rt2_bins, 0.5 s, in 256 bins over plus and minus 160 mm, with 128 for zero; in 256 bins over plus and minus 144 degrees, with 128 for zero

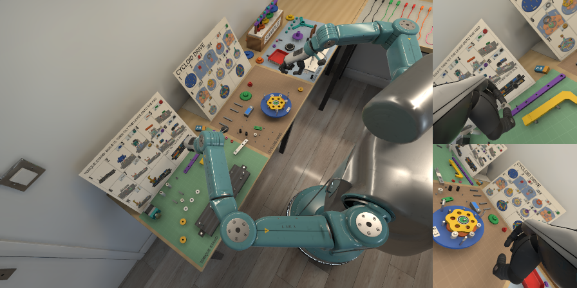R 515 -319 125, 0 0 -100, 95 30 0, 10, tips 18 29 106, 18 65 108, 7 43 74. L 663 225 110, 0 0 -100, -100 -10 0, 2, tips 18 -34 106, 18 -58 108, 7 -44 65. Base. Camera 286 461 916, 36 -33 -87, -82 -55 -13

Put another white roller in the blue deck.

0 128 128 128 128 128 128 228 128 128 128 128 128 128 128 128 128 99 41 128 128 128 119 255 128 128 128 128 128 128 128 128 128 128 128 128
